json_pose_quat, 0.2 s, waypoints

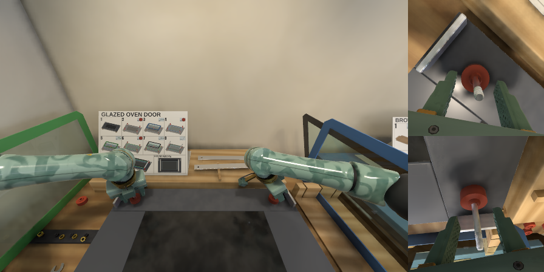R 534 -273 100, 11 -51 -85, 98 22 0, 45. L 530 270 83, 22 12 -97, 47 -88 0, 50. Base. Head 0 30. Camera 192 0 545, 87 0 -50, 0 -100 0
{"right": {"position": [0.534, -0.273, 0.100], "rotation": [0.213, 0.600, 0.752, -0.171], "gripper": 0.045}, "left": {"position": [0.530, 0.270, 0.083], "rotation": [0.030, -0.962, -0.242, -0.122], "gripper": 0.050}, "base": [0.000, 0.000, 0.000], "head": [0.002, 0.523]}

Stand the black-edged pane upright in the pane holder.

{"right": {"position": [0.544, -0.278, 0.164], "rotation": [0.202, 0.655, 0.712, -0.152], "gripper": 0.035}, "left": {"position": [0.504, 0.245, 0.092], "rotation": [0.031, -0.961, -0.246, -0.123]}}
